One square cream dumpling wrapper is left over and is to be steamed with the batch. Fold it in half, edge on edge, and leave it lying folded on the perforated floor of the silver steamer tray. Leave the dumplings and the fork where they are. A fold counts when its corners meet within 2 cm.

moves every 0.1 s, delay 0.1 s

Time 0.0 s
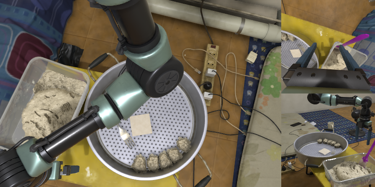C576 R445677244503600497400503501080e504608290

hold
R504499503499497499500
R509499507497492497500
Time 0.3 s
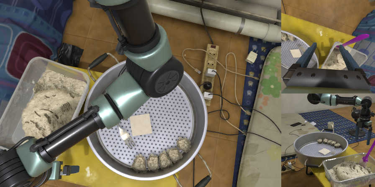C576 R445677244503600497400503500080e504608290

R515498510496488495500
R518498513495486494500
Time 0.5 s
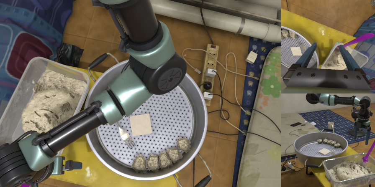C576 R448677246506600495400506493080e505608291

R520498514494484493500
R520498514494484493500
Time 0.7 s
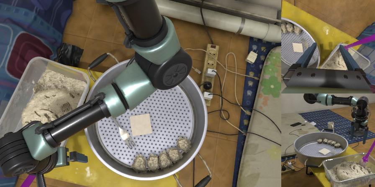C576 R452676249511599491402510481080e508608294

R520499514494484493500
R521499514494484493500
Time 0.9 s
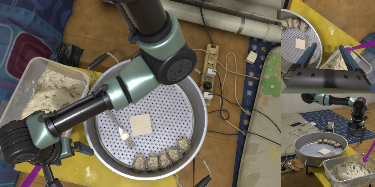C576 R456676252518598488406513469080e510607296

R521499514495484493500
R520500514495484494500
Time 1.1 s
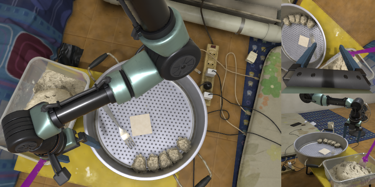C576 R461676255524596486411516457080e512607298

R520501514494484494500
R520502514494484493500
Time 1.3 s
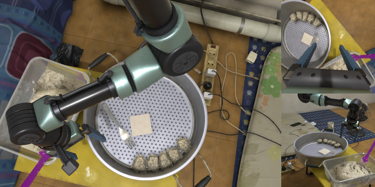C576 R465676258530594486418518446080e513606300

R520503513495484493500
R520503513495484493500
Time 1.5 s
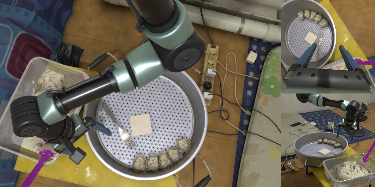C576 R470676261537592485426519435080e514606302

R521504513494484493500
R520505513494484493500
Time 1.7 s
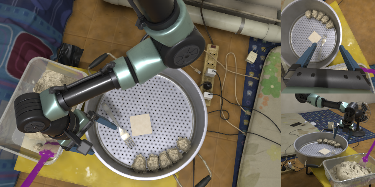C576 R474677264543589486436520426080e514606303

R520506513495484493500
R519507513495484494500
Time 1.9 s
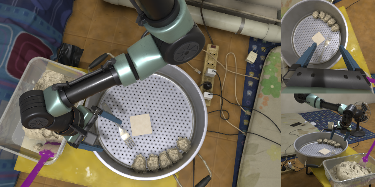C576 R479678267549586488446519418080e514607305

R520508512494484493500
R520510512494484493500
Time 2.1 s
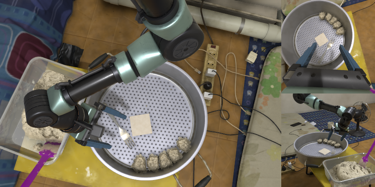C576 R483680269554583491458518411080e514607307

R518512511494484494500e496502504
R517513510494484494500
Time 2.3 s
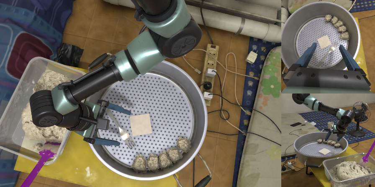C576 R488682272560580494470515406080e513607309

R516515509495484493500
R515517508495484493500
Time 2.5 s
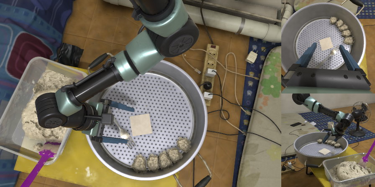C576 R491685274564577498483512402080e512608309

R514519506494484494500
R513520505494484494500
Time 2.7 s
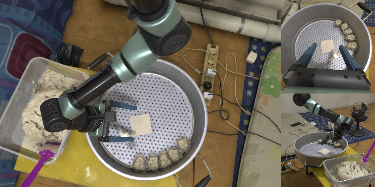C576 R495689276568573503495508400080e509609310

R509518504495486494500
R506515502496489496500
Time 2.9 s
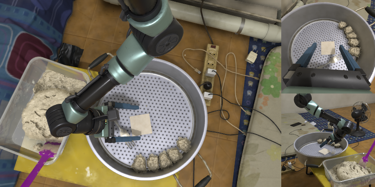C576 R497694277571570508508504400080e505611311

R503510501497494498500
R501504500
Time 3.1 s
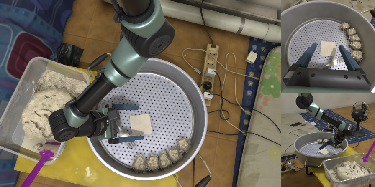C576 R498697277572568512515501401080e501612311

hold
R500500500500500500500
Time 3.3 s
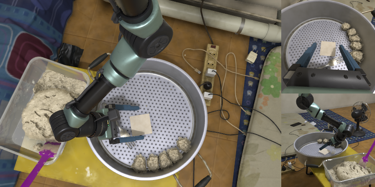C576 R498697277572568511516500401080e500612311

hold
hold
R504506500
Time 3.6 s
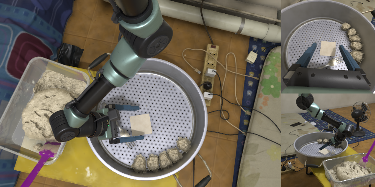C576 R498697277572568512516500401080e500612311

R510517500
R509521500
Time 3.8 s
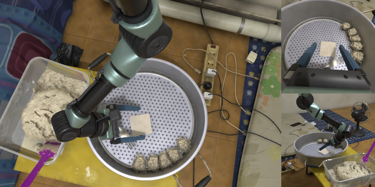C576 R500699277572568512516500401080e500612311

R504518500500500500494
R501513500
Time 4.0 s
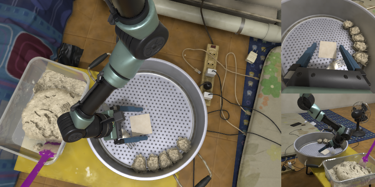C576 R502704277572568512516500401080e498613310

R499509500
R500506500
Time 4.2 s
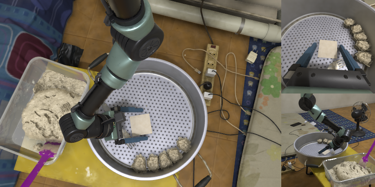C576 R502706277573568512516500401080e496613310

hold
hold
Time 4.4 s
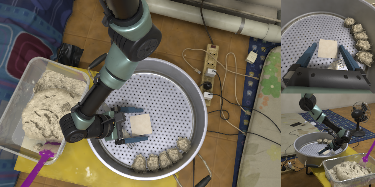C576 R502707277573568512516500401076e495614309

hold
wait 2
R500502500500500501488
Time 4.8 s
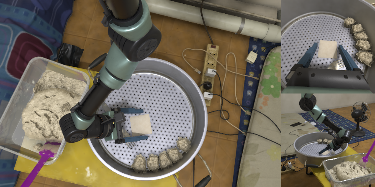C576 R502707277573568512516500401074e495614309

hold
hold
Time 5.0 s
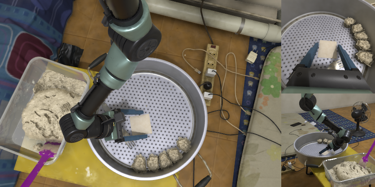C576 R502707277573568512516500401062e495614309

hold
R500501500
R500499500
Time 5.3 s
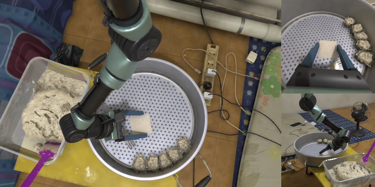C576 R502707277573568512516500401062e495614309

R500497501
R500497500
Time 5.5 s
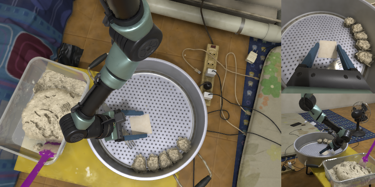C576 R502707277572568512516500401062e495614309

R500498500500500500490
R500497500500500500490
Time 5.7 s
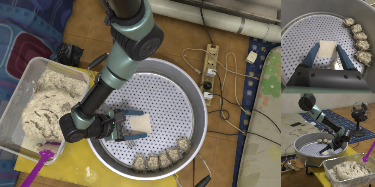C576 R502706277572568512516500401062e496613310

R500497500500500500490
R501498500500500500504
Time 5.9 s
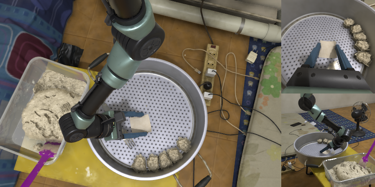C576 R501705277572568512516500401051e497613310

R501499500500500500497
R500498500
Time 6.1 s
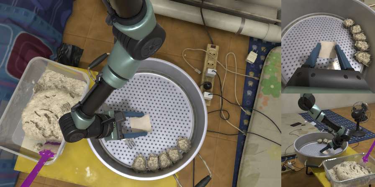C576 R502705277572568512516500401051e497613310

R500497500
R500498500500500500496
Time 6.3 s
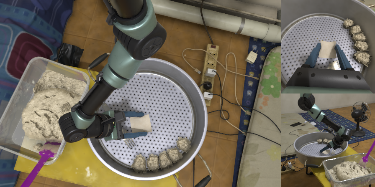C576 R502705277572568512516500401051e497613310

R500499500500500500493
R500498500
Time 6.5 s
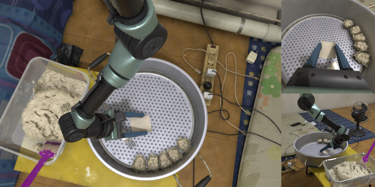C576 R502704277572568512516500401042e498613310

R500498500500500500503
hold
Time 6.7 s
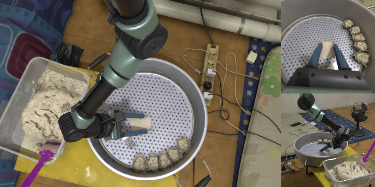C576 R502704277572568512516500401041e498613310

R500499500500500500490
R500499500500500500490
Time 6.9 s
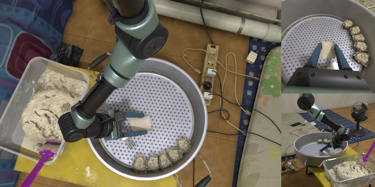C576 R502704277572568512516500401044e498613310

R500498500500500500496
R500498500500500500504
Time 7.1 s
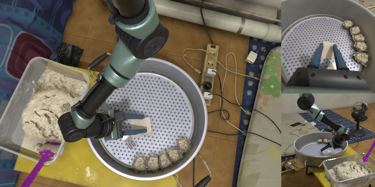C576 R502703277572568512516500401036e498613310

hold
hold
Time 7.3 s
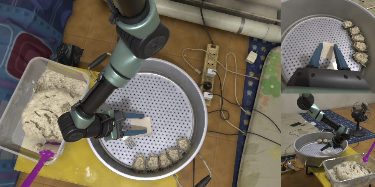C576 R502703277572568512516500401038e499613310

R500500500500500500491
hold
hold
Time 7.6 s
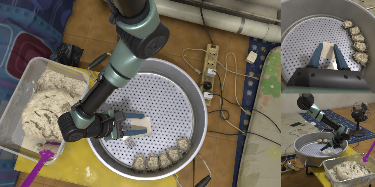C576 R502703277572568512516500401036e499613310

hold
R500500500500500500482
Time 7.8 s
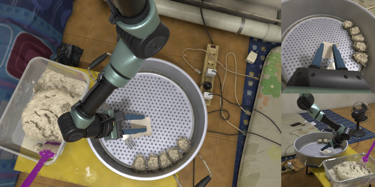C576 R502703277572568512516500401029e499613310

hold
hold
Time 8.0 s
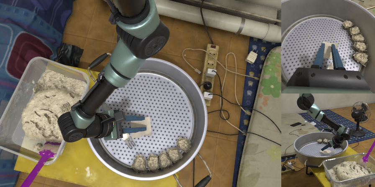C576 R502703277572568512516500401015e499613310

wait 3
R500500500500500500540
R500500500500500500540
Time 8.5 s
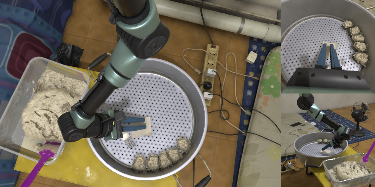C576 R502703277572568512516500401011e499613310

R500500500500500500540
R500500500500500500540
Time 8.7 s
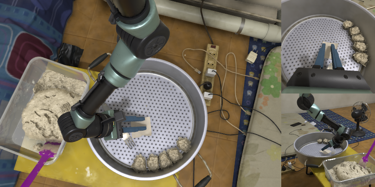C576 R502703277572568512516500401025e499613310

R500500500500500500534
hold
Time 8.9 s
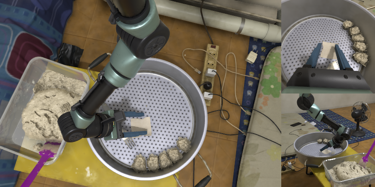C576 R502703277572568512516500401054e499613310

hold
hold
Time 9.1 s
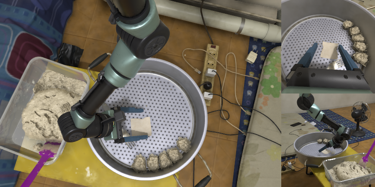C576 R502703277572568512516500401074e499613310

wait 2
R496502495500504501500
R492503492500508502500
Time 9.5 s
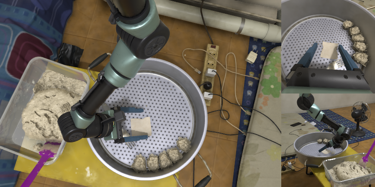C576 R502703277572568512516500401074e499613310

R493506494500506501500
R497510498500502501494
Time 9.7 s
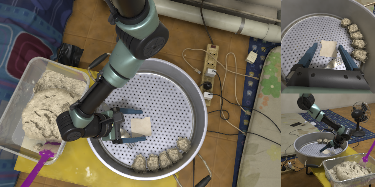C576 R500704275572569507510500401074e499613310

R499509500
R500506500
